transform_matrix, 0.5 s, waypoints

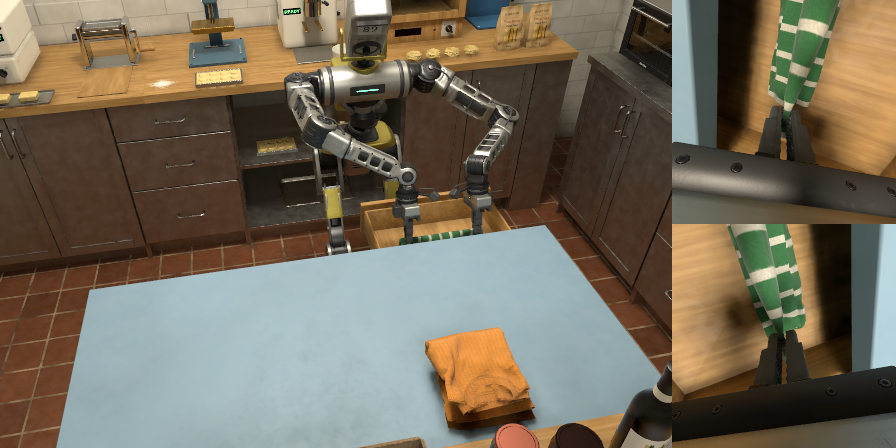R 504 45 781, 29 1 -96, 96 0 29, 7. L 503 268 782, 28 0 -96, -96 -1 -28, 8. Base. Camera 1832 -397 1932, -78 12 -62, 18 98 -2
right matrix: -0.006 0.958 0.286 0.504 1.000 0.005 0.005 0.045 0.003 0.286 -0.958 0.781; gripper: 0.007
left matrix: 0.011 -0.959 0.285 0.503 -1.000 -0.011 0.002 0.268 0.001 -0.285 -0.959 0.782; gripper: 0.008
base: 0.000 0.000 0.000

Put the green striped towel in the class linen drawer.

right matrix: -0.006 0.951 0.308 0.468 1.000 0.006 -0.001 0.044 -0.002 0.308 -0.951 0.748; gripper: 0.005
left matrix: 0.011 -0.953 0.304 0.467 -1.000 -0.011 0.002 0.268 0.002 -0.304 -0.953 0.748; gripper: 0.005
